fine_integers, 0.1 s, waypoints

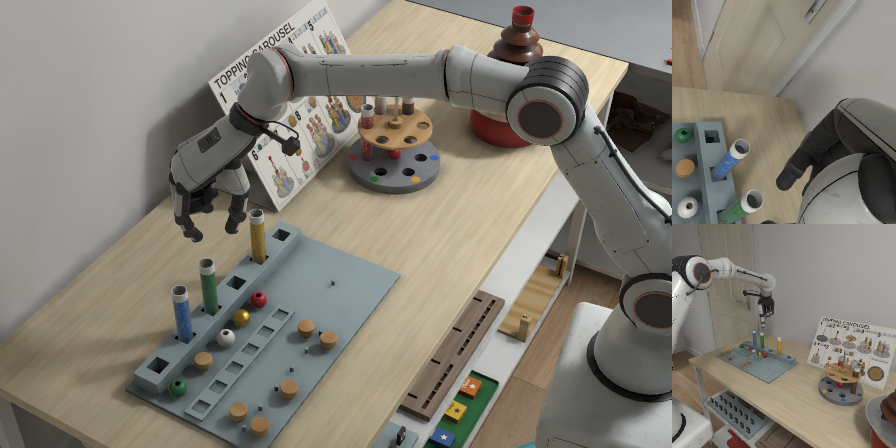R 771 123 215, -2 -1 -100, 76 65 -2, 20, tips 21 37 177, 22 96 178, 9 62 105, -14 58 94, -31 56 85. Base. Camera 114 1178 1290, 29 -70 -66, -92 -39 0
77095,12309,21543,-13020,-28432,282,2034,2139,3710,17652,2162,9591,17810,919,6157,10534,-1367,5752,9371,-3054,5551,8466,0,0,0

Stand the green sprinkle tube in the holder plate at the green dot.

77556,13801,18743,-12819,-28649,103,2072,2152,3696,17655,2155,9453,17798,909,6174,10564,-1368,5753,9292,-3032,5553,8478,-12,-21,1
